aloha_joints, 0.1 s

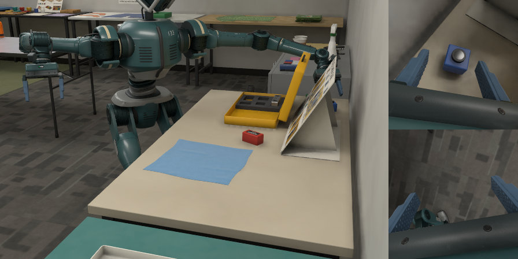R joints 85 126 -73 128 -86 78 20, 259 -514 158, 37 -9 -93, -28 -96 -1, 110. L joints 77 78 -93 42 153 -59 98, 500 658 69, 72 -31 -62, -40 -92 0, 72. Torso joints 306. Base. Camera 1891 -746 598, -83 43 -35, 46 89 -1
[1.336, 1.366, -1.620, 0.732, 2.666, -1.037, 1.713, 0.66, 1.492, 2.191, -1.272, 2.228, -1.508, 1.357, 0.343, 1.00, 0.306, 0.000, 0.000, 0.000]

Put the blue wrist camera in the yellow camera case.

[1.295, 1.358, -1.617, 0.768, 2.692, -0.983, 1.704, 0.66, 1.492, 2.191, -1.272, 2.228, -1.508, 1.357, 0.343, 1.00, 0.306, 0.000, 0.000, 0.000]
